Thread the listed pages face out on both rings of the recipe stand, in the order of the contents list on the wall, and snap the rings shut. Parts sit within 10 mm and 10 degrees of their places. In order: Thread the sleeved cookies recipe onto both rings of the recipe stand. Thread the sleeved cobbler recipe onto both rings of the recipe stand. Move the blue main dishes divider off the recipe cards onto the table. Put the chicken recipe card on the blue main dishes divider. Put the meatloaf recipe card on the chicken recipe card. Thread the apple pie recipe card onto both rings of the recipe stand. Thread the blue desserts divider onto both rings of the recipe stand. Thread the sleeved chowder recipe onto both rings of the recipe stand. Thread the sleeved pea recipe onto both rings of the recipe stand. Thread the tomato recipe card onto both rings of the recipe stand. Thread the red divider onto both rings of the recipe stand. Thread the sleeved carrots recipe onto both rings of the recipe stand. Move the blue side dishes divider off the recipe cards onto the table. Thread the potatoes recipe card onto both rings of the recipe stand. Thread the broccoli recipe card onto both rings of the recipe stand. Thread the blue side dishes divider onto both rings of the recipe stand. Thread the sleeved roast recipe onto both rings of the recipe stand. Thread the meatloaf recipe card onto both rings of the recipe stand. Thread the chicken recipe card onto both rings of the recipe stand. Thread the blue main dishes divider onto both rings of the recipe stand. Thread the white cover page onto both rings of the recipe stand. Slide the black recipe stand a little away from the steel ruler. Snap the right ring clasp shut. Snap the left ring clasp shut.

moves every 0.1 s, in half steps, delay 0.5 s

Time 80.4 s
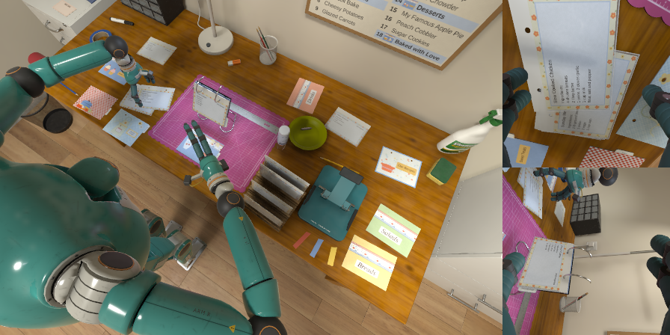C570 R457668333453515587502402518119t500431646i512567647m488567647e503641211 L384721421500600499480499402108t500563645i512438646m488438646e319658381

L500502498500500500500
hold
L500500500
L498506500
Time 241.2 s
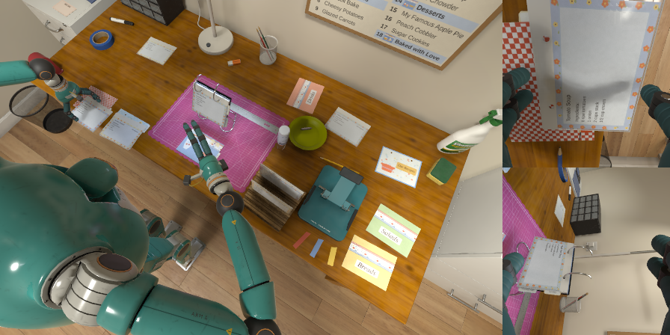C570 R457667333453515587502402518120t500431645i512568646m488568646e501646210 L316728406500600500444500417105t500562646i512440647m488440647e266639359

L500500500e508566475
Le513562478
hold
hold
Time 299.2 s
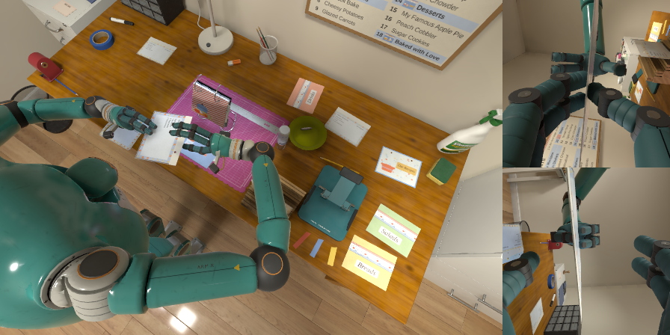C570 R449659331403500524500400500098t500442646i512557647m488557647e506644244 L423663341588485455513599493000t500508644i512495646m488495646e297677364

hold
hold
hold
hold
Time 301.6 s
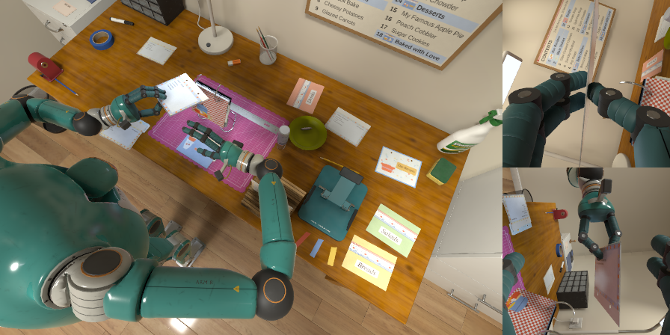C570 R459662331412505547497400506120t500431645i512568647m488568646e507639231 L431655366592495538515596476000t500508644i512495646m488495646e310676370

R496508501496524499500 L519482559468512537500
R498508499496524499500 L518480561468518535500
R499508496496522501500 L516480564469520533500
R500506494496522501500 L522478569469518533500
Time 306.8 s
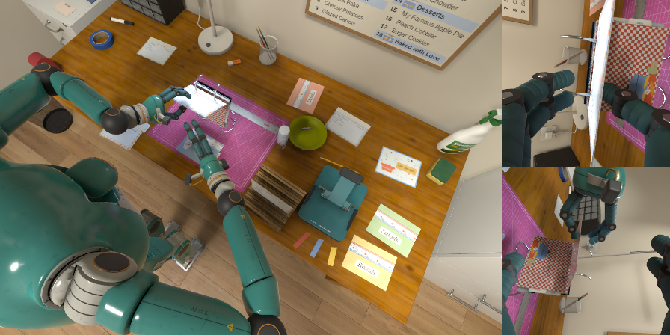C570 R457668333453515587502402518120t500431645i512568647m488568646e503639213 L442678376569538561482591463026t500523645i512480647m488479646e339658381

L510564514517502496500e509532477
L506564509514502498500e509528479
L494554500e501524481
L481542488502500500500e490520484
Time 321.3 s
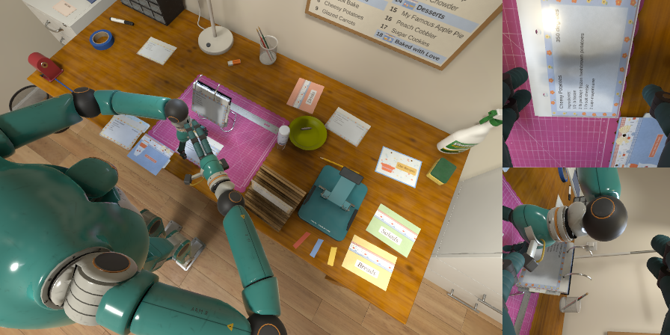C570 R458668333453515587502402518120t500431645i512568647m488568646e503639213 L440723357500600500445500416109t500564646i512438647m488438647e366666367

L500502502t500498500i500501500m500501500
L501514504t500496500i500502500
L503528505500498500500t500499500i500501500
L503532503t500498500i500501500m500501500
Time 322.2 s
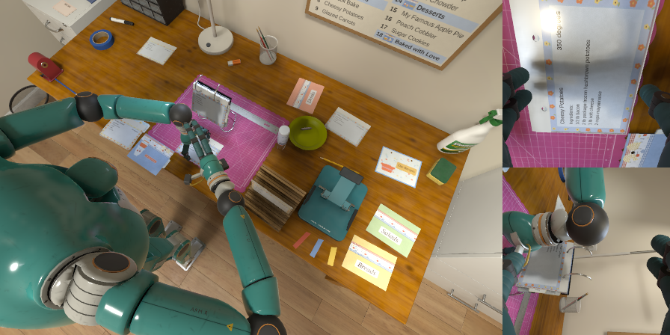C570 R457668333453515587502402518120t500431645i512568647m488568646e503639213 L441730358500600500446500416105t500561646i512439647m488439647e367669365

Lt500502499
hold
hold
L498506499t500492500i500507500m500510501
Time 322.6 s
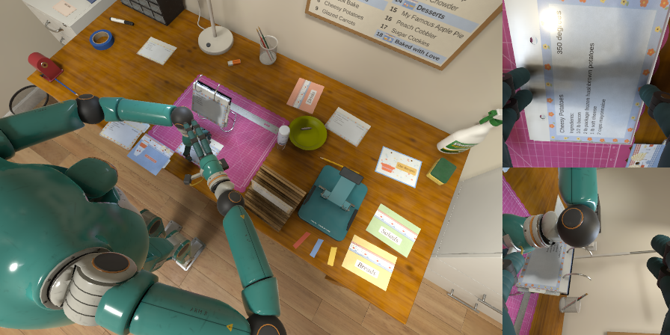C570 R457667333453515587502402518120t500431645i512568647m488568646e502639213 L442733358501600501446501416104t500561646i512440647m488439647e367670364

L498504499t500488501i500511500m500514501
L498502499i500512500m500507501
Lt500498501i500501500m500501500
L498502499i500503501m500504501
Lt500494501i500506501m500507501
Lt500491501i500508501m500509501
hold
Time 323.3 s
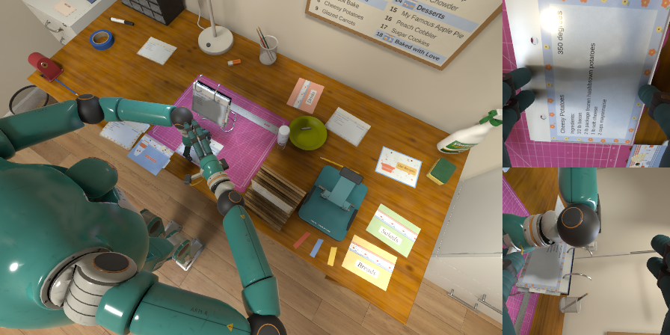C570 R457668333453515587502402518120t500431645i512568647m488568646e503639213 L442733358501600501446501416099t500559645i512442646m488442646e367670364

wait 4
L498496499
L498490499
L500480500
L497474503
L479468507498500500500
L456466515496498501500
L423472528490494502500
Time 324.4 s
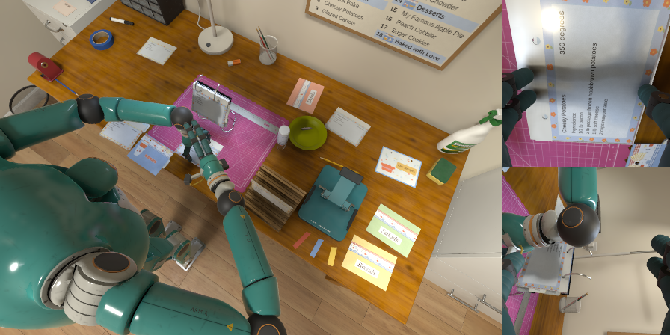C570 R457668333453515587502402518120t500431645i512568647m488568646e503639213 L441733358500600501446501416098t500559646i512443647m488443647e367670364

L393484540482490503500
L380486545474484503500
L378482546469482502500
L377480544468482498500
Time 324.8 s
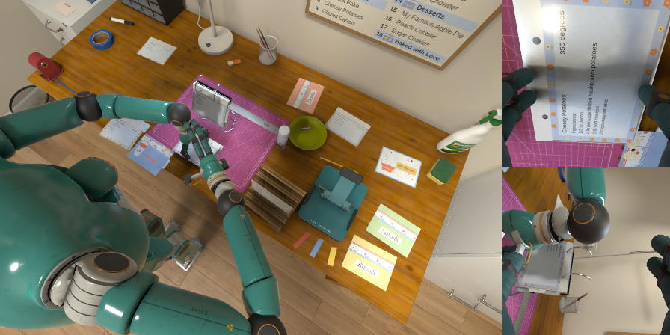C570 R457667333453515587502402518120t500431645i512568647m488568646e503639213 L439728359500600501446501416098t500559646i512443647m488443647e365669366

L377484544471484491500e364492510
L377488544480488487500
L375490543488494485500
L378494540498500484500
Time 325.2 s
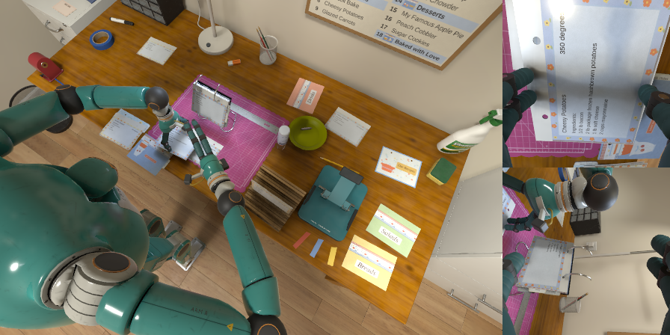C570 R457667333453515587502402518120t500431645i512568647m488568646e503639213 L419723366500599489453490412098t500559646i512443647m488443647e345670374

L379500542507506486500
L377506542514510490500
L379510542519512495500
L381514543524514504500
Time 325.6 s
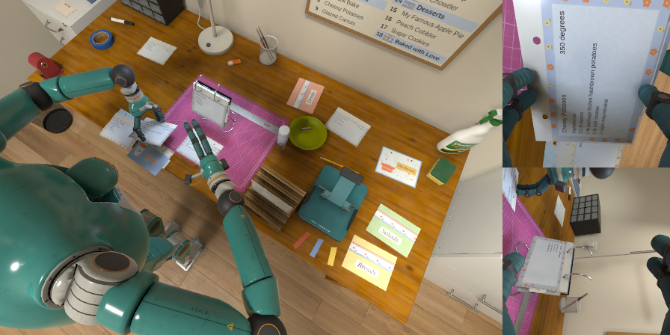C570 R457668333453515587502402518120t500431645i512568647m488568646e503639213 L393719376508595470462475411098t500559646i512443647m488443647e315669376

L383516544527514510500
L383518544527512516500
L381518545523512519500
L384512546517508518500
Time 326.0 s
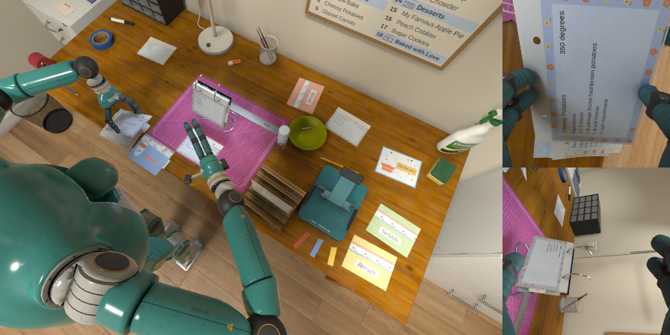C570 R457667333453515587502402518120t500431645i512568647m488568646e503639212 L366719385517595473456482412099t500559646i512443647m488443647e288662370

L389512543512506514500
L417528532
L451546517503500503500
L477546508
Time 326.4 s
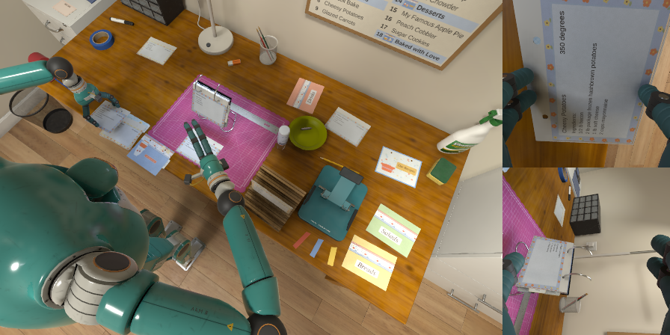C570 R457667333453515587502402518120t500431645i512568647m488568646e503639213 L340722395510599490448496415099t500559646i512443647m488443647e272650363

L495530503
L502514500
hold
hold
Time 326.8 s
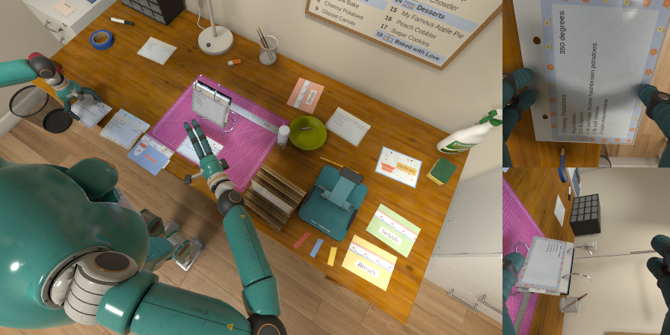C570 R457667333453515587502402518120t500431645i512568647m488568646e503639213 L318726404500600499444499417099t500559646i512443647m488443647e265642358

Lt500492501i500506501m500507501
L500498500t500496501i500502501m500503501
L500492500t500501500i500498500m500498500
L500486500t500502500i500496500m500496500
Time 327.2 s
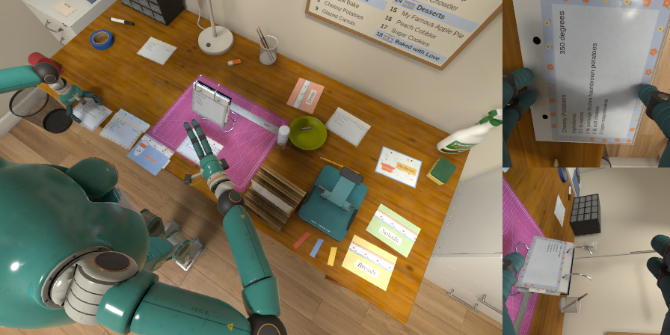C570 R457667333453515587502402518120t500431645i512568647m488568646e503639213 L315733405499600499444499417099t500559646i512443647m488443647e266646357

L500482500
L500480500
L500486500t500501500
L500494500
hold
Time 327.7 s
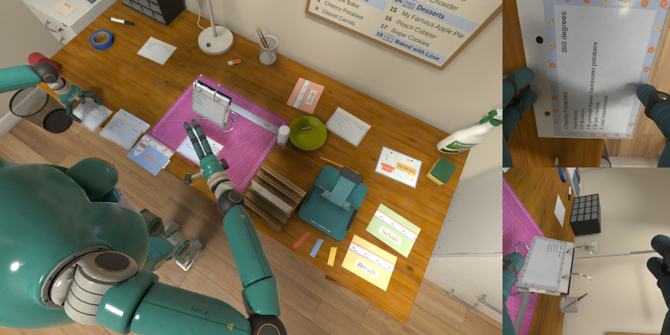C570 R457667333453515587502402518120t500431645i512568647m488568646e503639213 L315732405499600499444499417098t500558646i512443647m488443647e266646357

hold
hold
hold
hold
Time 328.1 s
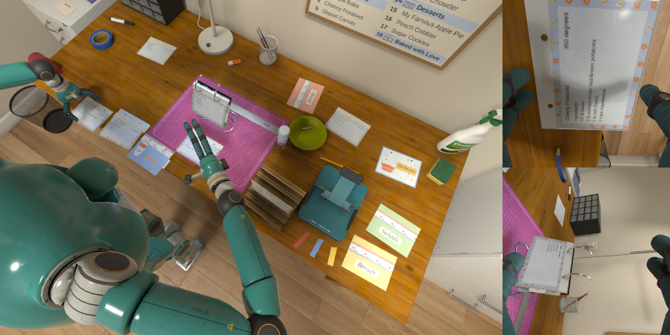C570 R457667333453515587502402518120t500431645i512568647m488568646e503639213 L315729405499600499444499417104t500561646i512440647m488440647e265643357

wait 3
Le496516491
Le495526487
R499500502500502500500 L497502497500500498500t500495500i500503500m500504500e494526485
R498498515498508499500 L494494493505502495500t500494500i500504500e485500481
R494498534496516499500 L491486488510502491500m500504500
R492496564491528498500 L485482481517502487500i500504500m500504500
R489494587488536495500 L480482478522504482500i500504500m500505500
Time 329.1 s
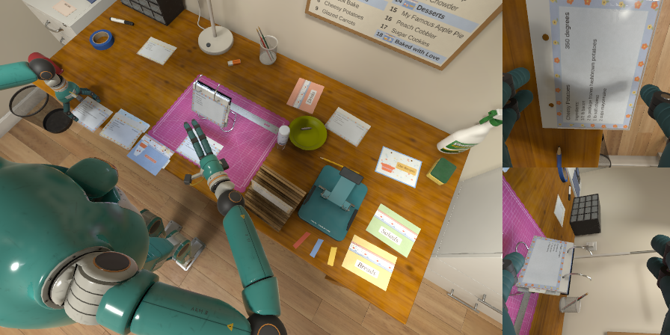C570 R457667333453515587502402518120t500431645i512568647m488568646e503639213 L315729405499600499444499417104t500561646i512440647m488440647e265644357

R489492600484542494500 L478492477525504477500t500499500i500504500
R488492604483544496500 L479502476527504475500t500498500i500504500m500505500e461456438
R485494603484550496500 L478506477530506472500t500497500i500504500m500505500e460480426
R484494597490556492500 L476506477532506471500t500497500i500504500m500505500
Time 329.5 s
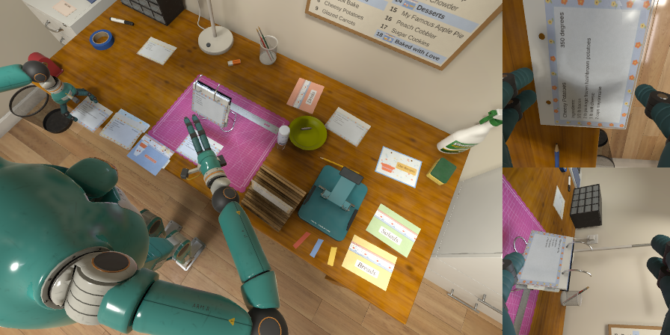C570 R457668339461518590503402520120t500431645i512568647m488568646e503641215 L314727403504600505444506418095t500556646i512443647m488444647e262645353

R482494591495558489500e430556671 L471510476532506471500t500497500i500504500m500505500
R481494586501558487500e414540663 L471510476534504471500t500497500i500505500m500505500
R485496576503552487500e413526636 L474508480530504474500t500496500i500505500m500505500
R492498566502540491500e423512600 L477506489526502481500t500496500i500505500m500505500e498462499
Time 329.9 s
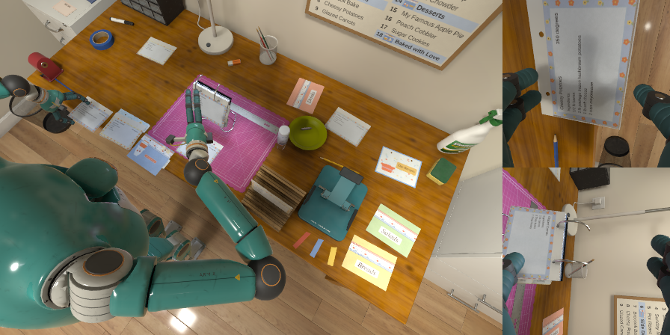C570 R455666360490529595508405529120t500431645i512568647m488568646e504651239 L310725399521595523444531423089t500555646i512448647m488449647e253633341

R497502561500532494500e433500577 L482506492521502484500t500496500i500505500m500505500e512436546
R501504562500528494500e441494567 L484506487520504482500t500496500i500505500m500505500e510458541
R514512562501520496500e456492546 L484506479525506475500i500505500m500505500e503498512
R524514560500510498500 L476508479532504471500t500496500i500505500m500505500
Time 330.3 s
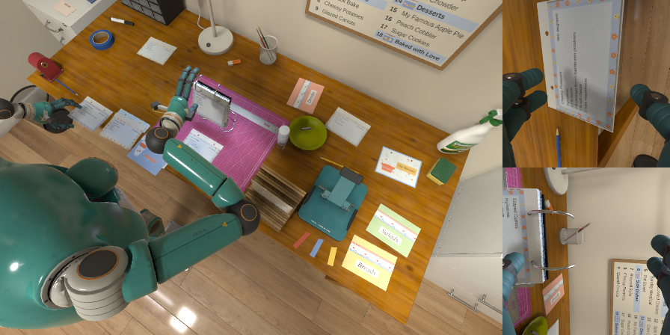C570 R452665379530530590513405528120t500431645i512568647m488568646e491663274 L304727395542580543451559436080t500551646i512453647m488455647e245636322

R511510545 L479510483534504471500t500496500i500505500m500505500
R495508528 L482516486534506471500t500495500i500505500m500505500
R491502515 L487520491534506471500t500495500i500505500m500505500
R495498503 L492524494534506471500t500495500i500505500m500505500
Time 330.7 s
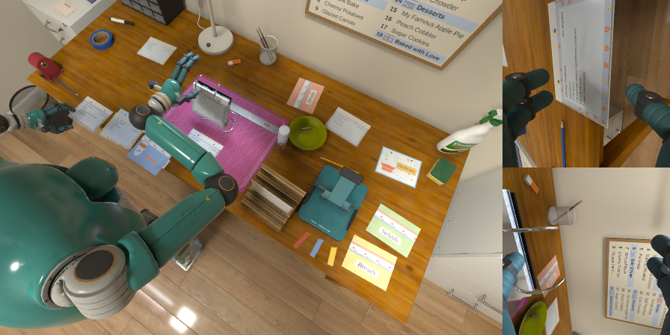C570 R453666392552528581514404524120t500431645i512568647m488568646e477664293 L301728392553566553458575448069t500546646i512459647m488460647e246627326

R494496485 L500528500534506471500t500495500i500505500m500505500
R493492467 L505530505532504473500t500495500i500505500m500505500
R497486447 L516526514526504479500t500495500i500505500m500505500
R508484434e535504468 L524520521519502485500t500495500i500505500m500505500
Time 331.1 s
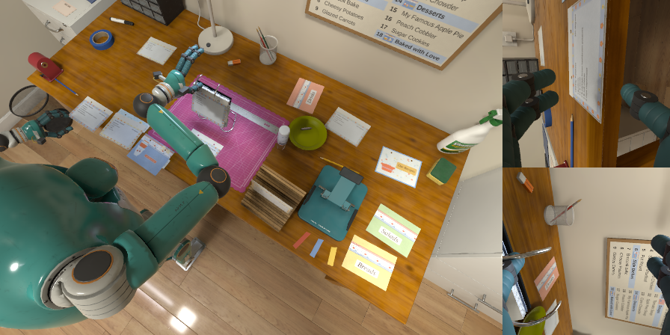C570 R455668400554528579514404524120t500431645i512568647m488568646e471662298 L296730389567539564475592470059t500541646i512464647m488466647e245638321

R547490432e557502448 L530510527t500495500i500506500m500505500
R582498442e569500431 L532504527501500498500t500495500i500506500m500505500
R590508473e556496438 L527498524t500495500i500506500m500505500
R576512505e533492460 L519498518t500494500i500506500m500505500
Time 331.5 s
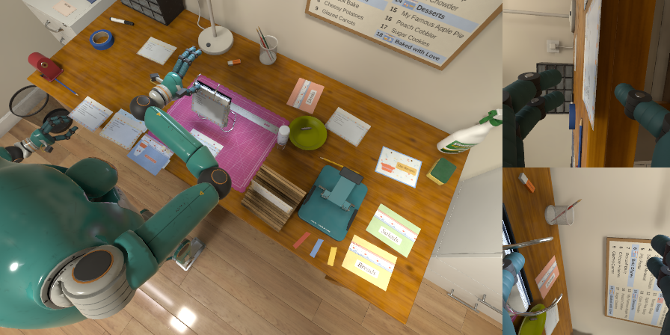C570 R453666396554528580514404524120t500431645i512568647m488568646e472663297 L297735389574509566494600494047t500535646i512470647m488472647e250661317

R545514530e510494491 Lt500494500i500506500m500505500
R519512534 Lt500494500i500506500m500505500
R502508524 Lt500494500i500506500m500505500
R496498507 Lt500494500i500506500m500505500
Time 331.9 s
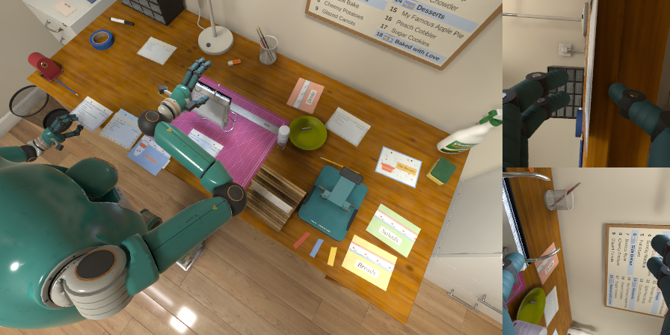C570 R465665383554528580514404524120t500431645i512568647m488568646e483664286 L303737395575500566500600500035t500530646i512476647m488478647e256671320

R495496489 Lt500494500i500506500m500505500
R493492471 L500500500t500494500i500506500m500505500
R478484448500498500500 Lt500494500i500506500m500506500
R463480429502492501500e520504466 Lt500494500i500506500m500506500
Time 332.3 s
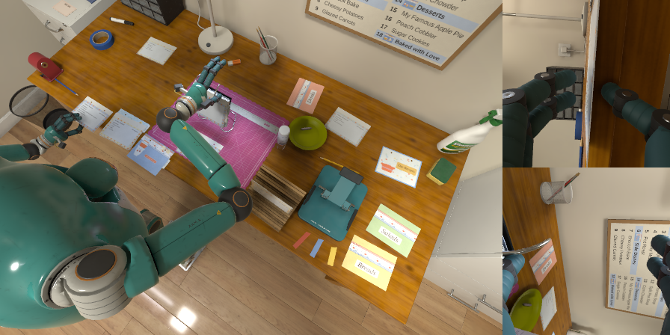C570 R473668388554528579514404524120t500431645i512568647m488568646e486663283 L305737396575501566500600499022t500522646i512483647m488483647e256672321

R463490412509476502500e542506423 Lt500494500i500505500m500506500
R474498408517460502500 Lt500494500
R485508411525452502500 Lt500497500
R490510420529450501500 Lt500494497i500506497m500505497
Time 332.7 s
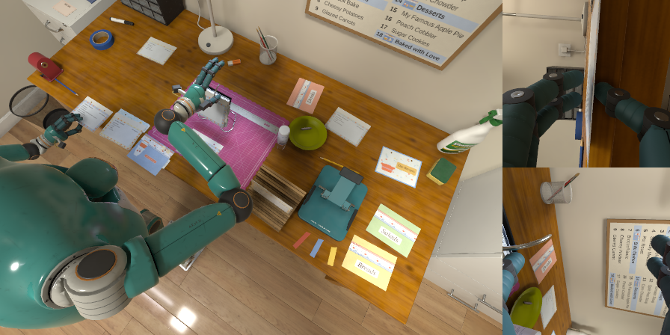C570 R471666384554528580514404524120t500431645i512568647m488568646e487663282 L305737396575501566500600499008t500515646i512490647m488489647e256672321

R492510421525448502500 Lt500489494i500511495m500510495
R492510420517444502500e524452343 Lt500484491i500514492m500513493
R490510420502444501500 Lt500485492i500513493m500512494
R489510426490444501500 Lt500485492
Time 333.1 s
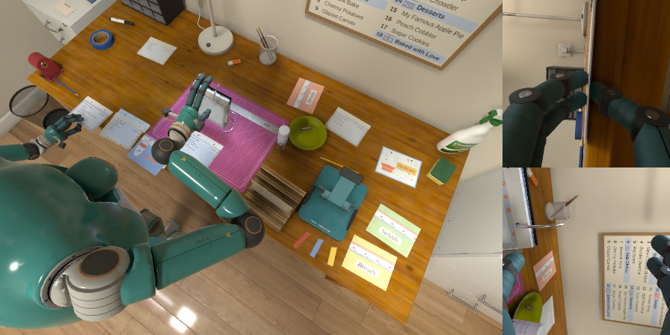C570 R464664367535521591511402518120t500431645i512568647m488568646e494664266 L305737396575501566500600499000t500510646i512494648m488494647e256672321

R489506433486444502500 Li500513494
R489508441486448502500
R492506454492462500500
R496502470498474500500
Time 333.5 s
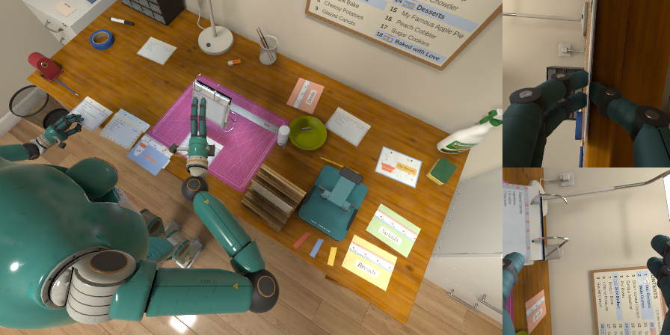C570 R461666350498506600507400506120t500431645i512568647m488568646e501660232 L305737396575501566500600499000t500508645i512496646m488495646e256672321

R498502484
hold
hold
hold
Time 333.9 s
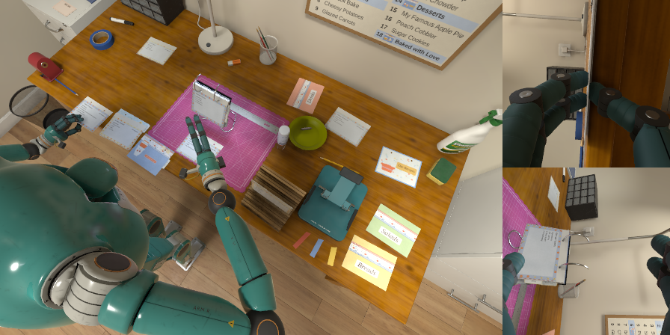C570 R458667336461515591503402518120t500431645i512568647m488568646e502646213 L305737396575501566500600499000t500508645i512496646m488495646e256672321

hold
L500498500
L499484496
L498466492
L501442489
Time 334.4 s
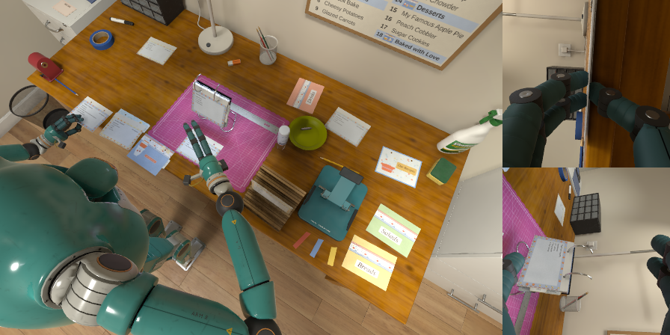C570 R457668333454515587502402518120t500431645i512568647m488568646e501646210 L305737396575501566500600499000t500508645i512496647m488495646e256672321

L516422490499500502500
L555416504497504511500
L592420520494508518500e479424524
L611426529496510524500e491438535
R500500502 L613430531497512528500e498456533
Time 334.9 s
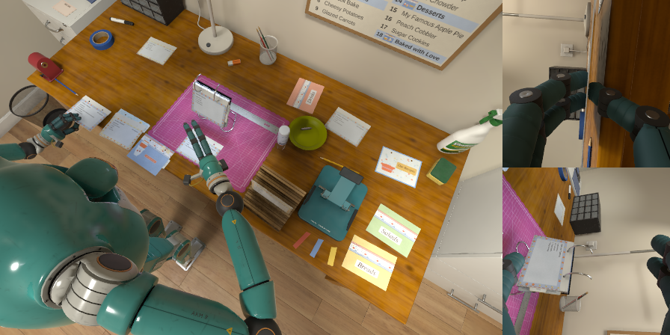C570 R457668333454515587502402518120t500431645i512568647m488568646e501646210 L305732395575501566499600499000t500508645i512496646m488495646e254668320

L614430533497514528500e505474534
L613430537499514527500e509494535
L610430542498512523500
L607430545495510520500
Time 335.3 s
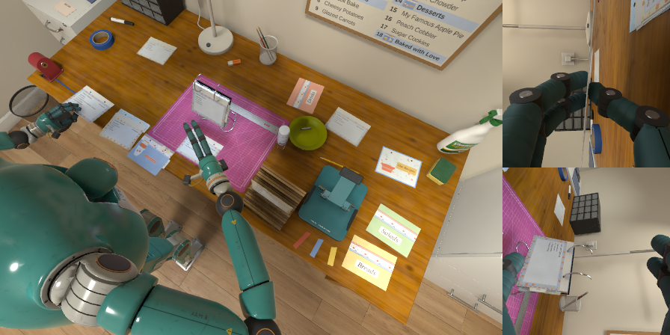C570 R457668333454515587502402518120t500431645i512568647m488568646e501646210 L319715397577510563490599497000t500508645i512496646m488495646e248652320

L603434548491506513500
L604430550487502507500
L603430548482498503500
L603430546477496498500
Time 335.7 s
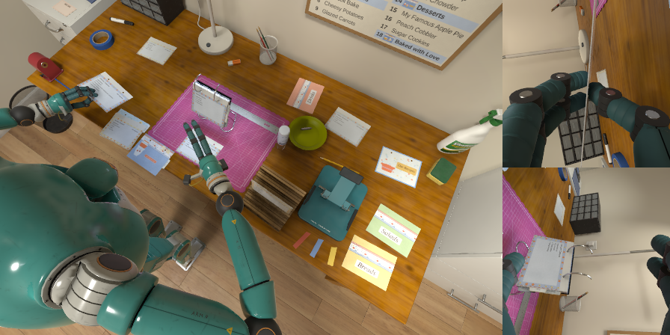C570 R457667333454515587502402518120t500431645i512568647m488568646e501646210 L343700404579526556470595498000t500508645i512496646m488495646e248647327

L604428543473492492500
L606426537469490491500
L611426523465488492500
L613428506462486497500
